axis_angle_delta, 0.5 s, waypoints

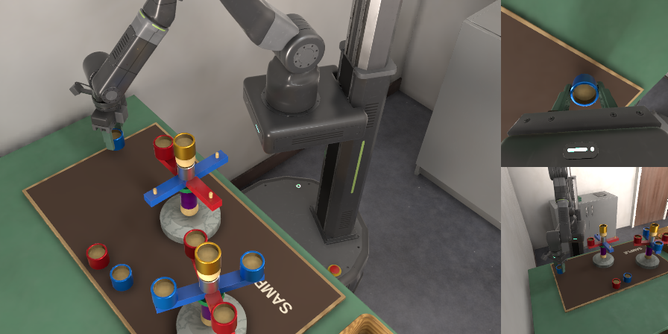R 560 16 74, 0 0 -100, -50 -87 0, 47. Base. Camera 516 1183 1147, -19 -66 -73, -97 26 2

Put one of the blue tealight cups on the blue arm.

position: -3.1 3.2 11.6; rotation: 0.00 -0.10 0.99 2.2; gripper: 3.7
base: 0.0 0.0 0.0
